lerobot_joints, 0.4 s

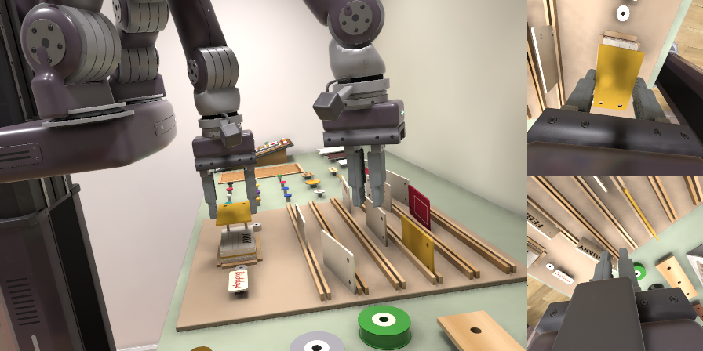R joints 18 21 46 78 0 34 -76, 440 -317 119, 0 0 -100, 85 -53 0, 14. L joints -62 57 -11 109 1 25 150, 255 -182 88, -1 0 -100, -100 3 1, 55. Torso joints 748. Base. Camera 275 -832 292, 5 97 -23, 99 -9 -12
{"right_j1.pos": 18.4, "right_j2.pos": 21.1, "right_j3.pos": 46.3, "right_j4.pos": 78.1, "right_j5.pos": -0.2, "right_j6.pos": 34.1, "right_j7.pos": -76.5, "right_grip.pos": 15, "left_j1.pos": -62.2, "left_j2.pos": 56.9, "left_j3.pos": -10.9, "left_j4.pos": 109.1, "left_j5.pos": 0.7, "left_j6.pos": 24.9, "left_j7.pos": 150.0, "left_grip.pos": 59, "t1.pos": 747.6, "forward.pos": 0.0, "left.pos": 0.0, "turn_left.pos": 0.0}

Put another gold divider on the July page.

{"right_j1.pos": 18.4, "right_j2.pos": 21.1, "right_j3.pos": 46.3, "right_j4.pos": 78.1, "right_j5.pos": -0.2, "right_j6.pos": 34.1, "right_j7.pos": -76.5, "right_grip.pos": 15, "left_j1.pos": -62.3, "left_j2.pos": 57.7, "left_j3.pos": -10.3, "left_j4.pos": 109.2, "left_j5.pos": 0.4, "left_j6.pos": 23.1, "left_j7.pos": 150.3, "left_grip.pos": 54, "t1.pos": 747.6, "forward.pos": -0.1, "left.pos": 0.1, "turn_left.pos": 0.0}
